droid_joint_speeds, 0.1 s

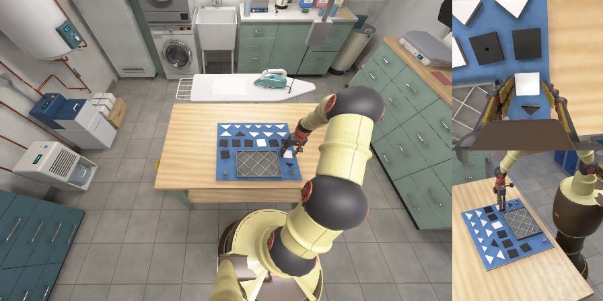R joints 22 26 36 86 -1 31 -18, 560 -216 917, 0 -1 -100, -7 -100 1, 66. Torso joints 330. Base. Camera 47 189 1806, 51 0 -86, 0 -100 0

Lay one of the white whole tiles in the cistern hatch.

[0.00, 0.00, 0.00, 0.00, 0.00, 0.00, 0.00, 0.59, 0.000, 0.000, 0.000, 0.00]
